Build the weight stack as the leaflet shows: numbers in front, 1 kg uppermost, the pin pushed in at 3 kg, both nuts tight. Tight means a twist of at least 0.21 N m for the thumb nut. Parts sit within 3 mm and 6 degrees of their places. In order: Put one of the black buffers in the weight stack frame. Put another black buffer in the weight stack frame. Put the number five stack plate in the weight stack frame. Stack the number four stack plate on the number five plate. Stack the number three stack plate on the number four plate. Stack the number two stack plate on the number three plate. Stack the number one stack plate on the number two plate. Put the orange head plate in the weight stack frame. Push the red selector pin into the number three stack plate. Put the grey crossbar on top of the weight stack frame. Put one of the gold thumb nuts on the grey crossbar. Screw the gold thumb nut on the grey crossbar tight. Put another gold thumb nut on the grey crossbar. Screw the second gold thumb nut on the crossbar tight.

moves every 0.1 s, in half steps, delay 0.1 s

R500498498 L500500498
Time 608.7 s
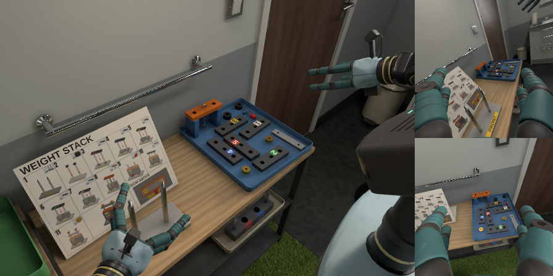C541 R582599425447550568582512556112t519434631i519566631m481566631r481434631e668621378 L478628341530507595590532470112t519566631i519434631m481434631r481566631e502683261

L496500494500498500500
L489500489500496500500
L478498475500490500500
L463498463500484500500
L448498448500476500500
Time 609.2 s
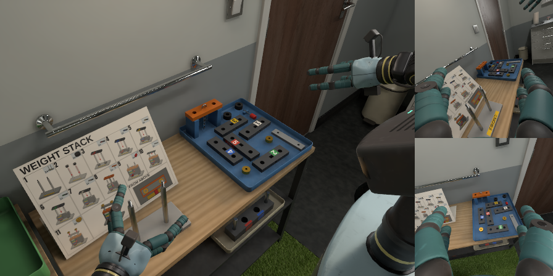C541 R582599425447550568582512556112t519434631i519566631m481566631r481434631e668621379 L476628340528507596590532472112t519566631i519434631m481434631r481566631e502683260

L435500436500472500500
L427500427500468500500e512502475
L422500419500466500500e510502477
R502500498 L420500415500464500500
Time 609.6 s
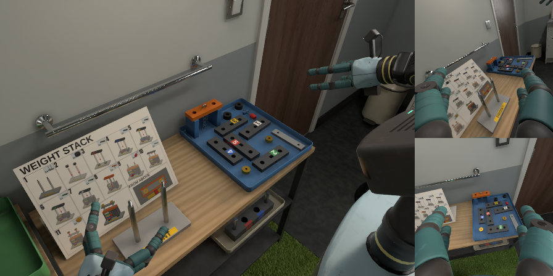C541 R582598425447550568582512556112t519434631i519566631m481566631r481434631e668621379 L466628330513507599594532485112t519566631i519434631m481434631r481566631e503683255

L422500413500464500500
L428500417500468500500
L434500424500470500500
L447500438500476500500
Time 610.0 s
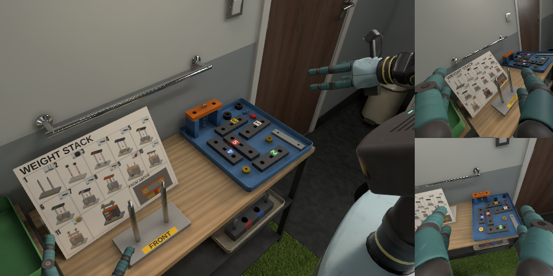C541 R582599425447550568582512556112t519434631i519566631m481566631r481434631e668621378 L452628316493507599595532505112t519566631i519434631m481434631r481566631e504682251

L461498453500482500500
L476498470500488500500
hold
hold
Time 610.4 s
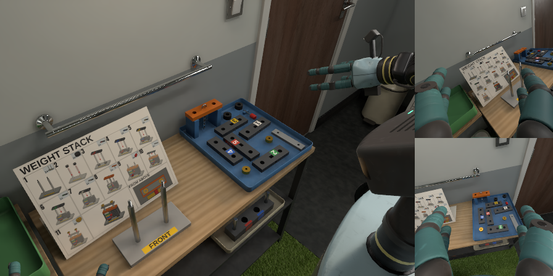C541 R582599425447550568582512556112t519434631i519566631m481566631r481434631e668621378 L444628307481507598594532515112t519566631i519434631m481434631r481566631e504682248

hold
hold
B502496505
B507486518
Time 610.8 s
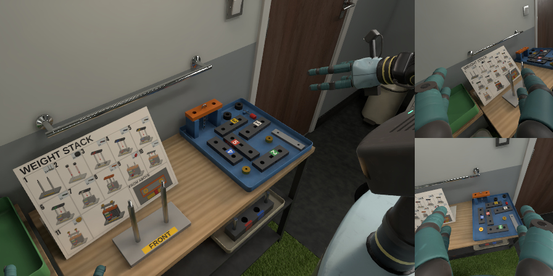C541 R582599425447550568582512556112t519434631i519566631m481566631r481434631e668621378 L443628306480507598593532517112t519566631i519434631m481434631r481566631e504682248

B513472536
B520460552
B525452563
B527448568
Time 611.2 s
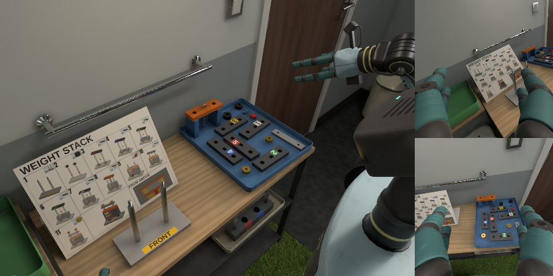C541 R571598438439550562575512565112t519434631i519566631m481566631r481434631e663622397 L447628304469507595591532527112t519566631i519434631m481434631r481566631e511682252

B526449567
L498502496 B524454560
B519463548
B512475533
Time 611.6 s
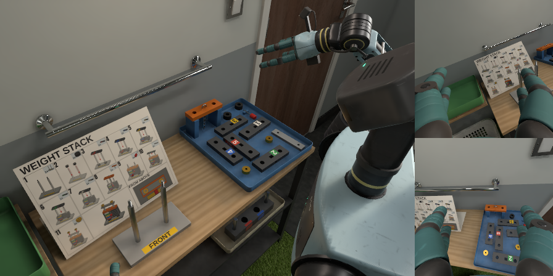C541 R549599458429550549562512577112t519434631i519566631m481566631r481434631e647621434 L452628303452507588584532543112t519566631i519434631m481434631r481566631e525682263

B505489515
hold
hold
hold
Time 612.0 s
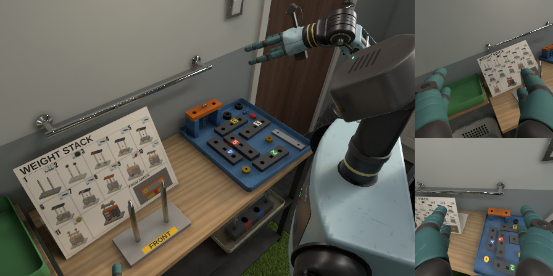C541 R544598460427550547559511580112t519434631i519566631m481566631r481434631e640621445 L453628301449507586582532547112t519566631i519434631m481434631r481566631e529682267

hold
hold
hold
hold
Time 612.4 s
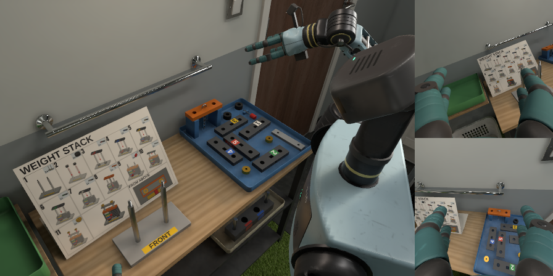C541 R544599460427550547559512580112t519434631i519566631m481566631r481434631e641621445 L453628302449507586582532547112t519566631i519434631m481434631r481566631e529682267

hold
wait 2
R502504500 L502504500
R502516498e500516500 L502516500e500516500
R502532498e500534500 L502534498e500534500
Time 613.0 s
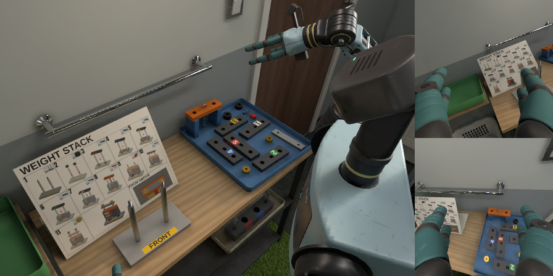C541 R544599460427550547559512580112t519434631i519566631m481566631r481434631e641621445 L453628302449507586582532547112t519566631i519434631m481434631r481566631e529682267

R500550500e502550498 L500552498e502550500
R500564500e506558494 L500562498e506556504
R500564500e506558494 L500562500e506556504
R502556498e502556498 L502556500e502554502
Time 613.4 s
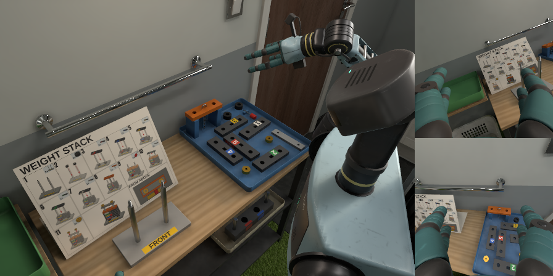C541 R544606460427550547559512580112t519434631i519566631m481566631r481434631e641628444 L453636301449507586582532547112t519566631i519434631m481434631r481566631e530689267

R502550498e500552500 L502552500e500552500
R502548498e498550502 L502548500e498550498
R502538500e493544509 L500536500e490546495
L500520498e490530495
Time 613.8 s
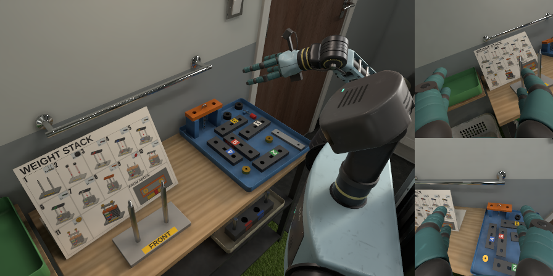C541 R544616460427550547559512580112t519434631i519566631m481566631r481434631e641638444 L453645302449507586582532547112t519566631i519434631m481434631r481566631e530698268

hold
hold
hold
R501510508497500492500t500507500i500493500m500493500r500507500 L502500500
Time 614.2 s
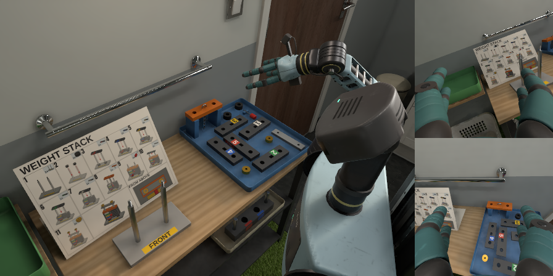C541 R544618460427550547559512580112t519434631i519566631m481566631r481434631e640641445 L452648301449507586582532547112t519566631i519434631m481434631r481566631e529702267

R497522518493502482500t500512500i500488500m500488500r500512500
R494542534488504467500t500511500i500489500m500489500r500511500
R494560551483504453500t500511499i500489499m500489499r500511499
R491576565478504439500t500511500i500489500m500489500r500511500
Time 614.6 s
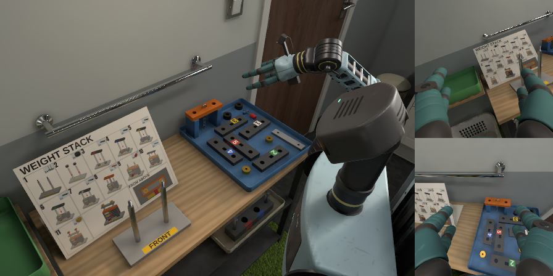C541 R544622463432558545560509579095t519445631i519556632m481556632r481444632e639639446 L453648301449507586582532547112t519566631i519434631m481434631r481566631e529702267

R489590577475506432500t500511500i500489500m500489500r500511500
R490598583477506433500t500512500i500488500m500488500r500512500
R490602585480506439500t500512500i500489500m500489500r500511500
R492604585486504451500t500510500i500489500m500489500r500511500
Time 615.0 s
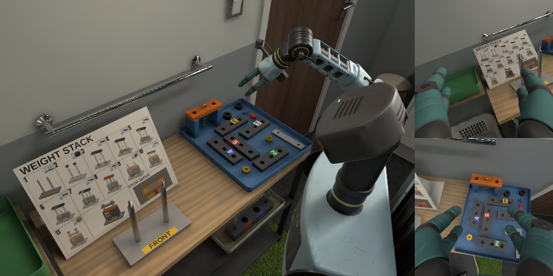C541 R542637475459584537563497577069t519459631i519543631m481543631r481457631e629631455 L453648302449507586582532547112t519566631i519434631m481434631r481566631e529702267

R494604585491502463500t500505500i500495500m500495500r500505500
R494606585498500476500t500503500i500495500m500495500r500505500
R496604583503500490500t500503499i500496499m500496499r500504499e492504505
R496604583508498503500t500508499i500488498m500488498r500512498
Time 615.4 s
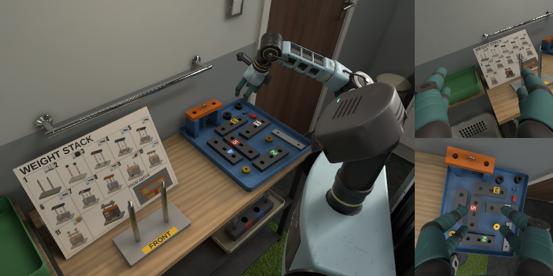C541 R541655490482594530562487577051t519468631i519534631m481534631r481466631e621630460 L452648302449507586582532547112t519566631i519434631m481434631r481566631e529702267

R498604582511496515500t500503499i500496499m500496499r500504499
R498604584514494527500t500498500i500501500m500501500r500499500
R500606584519492537500t500496501i500504501m500504501r500496501 L502500498
R500606584522490549500
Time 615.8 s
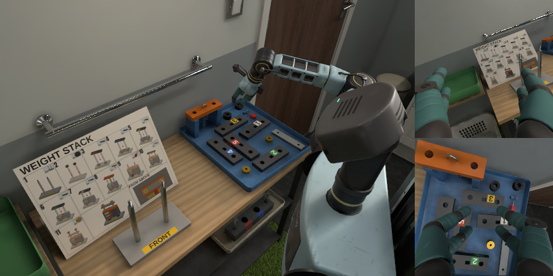C541 R540673504477591534562487578041t519472630i519528630m481528630r481472630e624630459 L453648302449507586583532547112t519566631i519434631m481434631r481566631e529702267

R502604582524488556500
R503594574524490558500
R503582564524490552500
R503562548519494543500
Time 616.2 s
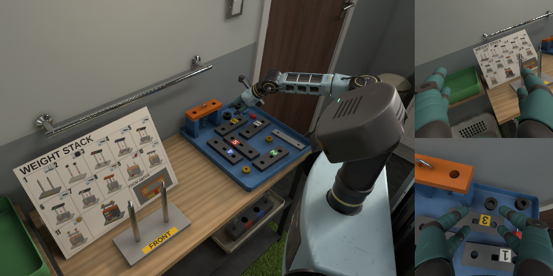C541 R538691518450577541559495580046t519469631i519531631m481531631r481469631e628630456 L453648302449507586583532547112t519566631i519434631m481434631r481566631e529702267

R504542534514496531500e498522504
R503522520e496514504
Re498508502
hold
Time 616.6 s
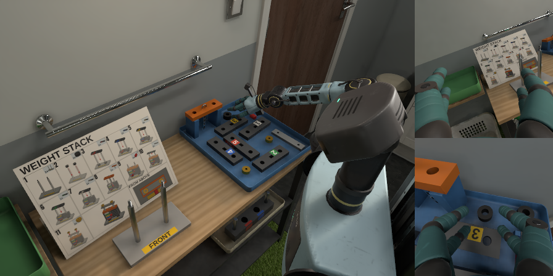C541 R538700525435561545557500582046t519469631i519531631m481531631r481469631e628633457 L453648302449507586583532547112t519566631i519434631m481434631r481566631e529702267

hold
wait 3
R504496498
hold
hold
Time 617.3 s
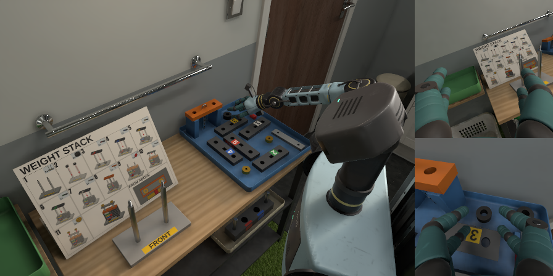C541 R538700526435560546557500582046t519469631i519531631m481531631r481469631e627633457 L453648302449507586582532547112t519566631i519434631m481434631r481566631e529702267

hold
hold
R492506503
R481514509
R471524518502498500500
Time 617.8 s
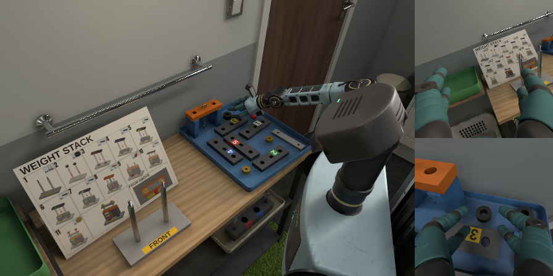C541 R538700526435560546557500582046t519469631i519531631m481531631r481469631e627633457 L453648302449507586582532547112t519566631i519434631m481434631r481566631e529702267

R466530523
R466530523
R469526520
R475520516
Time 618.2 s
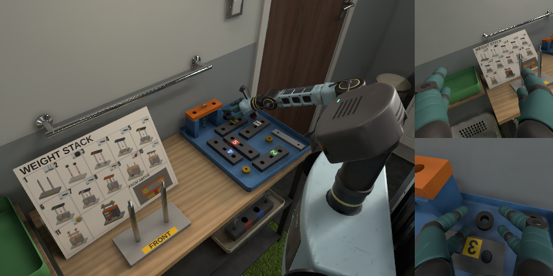C541 R533705530434560545557500582046t519469631i519531631m481531631r481469631e621636461 L453648302449507586583532547112t519566631i519434631m481434631r481566631e529702267

R483514513
hold
R498502504
hold
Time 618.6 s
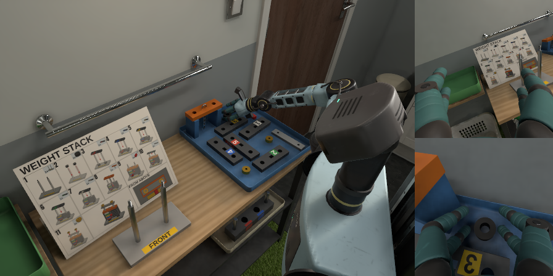C541 R529708532434560545557500582046t519469631i519531631m481531631r481469631e616638463 L453648302449507586582532547112t519566631i519434631m481434631r481566631e529702267

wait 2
Rt500505500i500495500m500495500r500505500
hold
Rt500505500i500495500m500495500r500505500
Rt500506500i500495500m500495500r500505500
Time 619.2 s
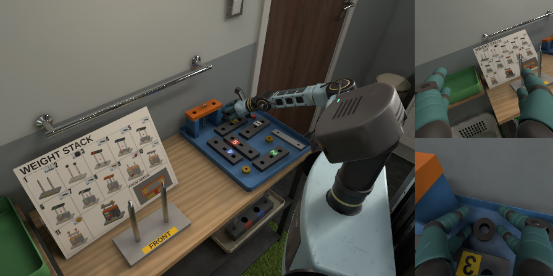C541 R529708532434560546557500582040t519472631i519528631m481528631r481472631e616639463 L453648302449507586582532547112t519566631i519434631m481434631r481566631e529702267

Rt500503499i500496499m500496499r500504499
Rt500510497i500485496m500485496r500515496
Rt500515495i500476491m500475491r500525491
Rt500513495i500478491m500475490r500525490
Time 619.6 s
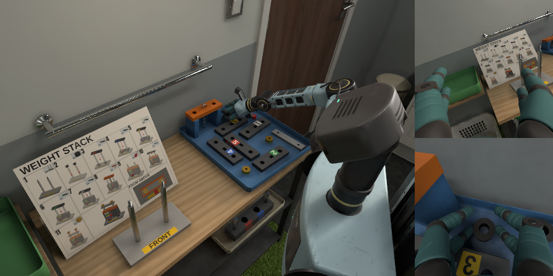C541 R529708532434560546557500582027t519479630i519521630m481525631r481475631e616639463 L453648302449507586582532547112t519566631i519434631m481434631r481566631e529702267

R500488498t500493502i500509503m500498500r500502500
R500472498m500498500
R502450498t500490504i500516506m500497500
R502428498m500495500r500504500
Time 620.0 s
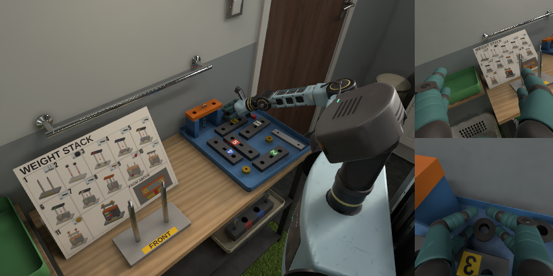C541 R529707532434560545557500582017t519481630i519515629m481525631r481475631e617638463 L453648302449507586582532547112t519566631i519434631m481434631r481566631e529702267

R502422498
R500430498m500494499r500505499
R500452498m500494499r500506499
Rm500493499r500507499
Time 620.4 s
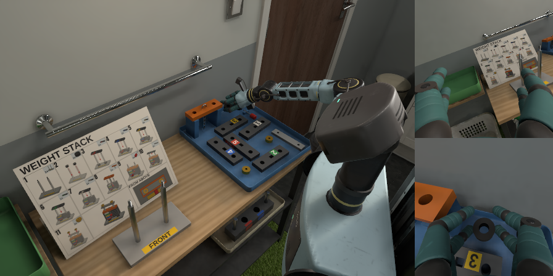C541 R529695532434560546557499582028t519478631i519521631m481525632r481475632e620636461 L453648302449507586582532547112t519566631i519434631m481434631r481566631e529702267

hold
Rm500492498r500508499
hold
Rm500491497r500508498
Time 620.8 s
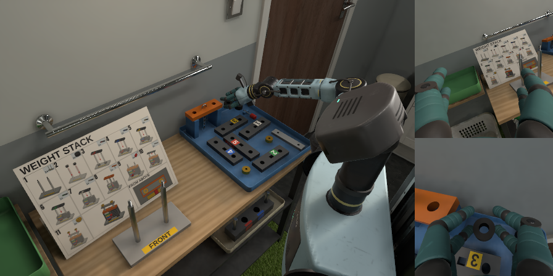C541 R529692532434560545557500582028t519478631i519521631m481525632r481475632e621636461 L453648302449507586582532547112t519566631i519434631m481434631r481566631e529702267

R504498496r500509498
R515498485m500491497e519500489
R530498468r500510497
R552496442m500490497
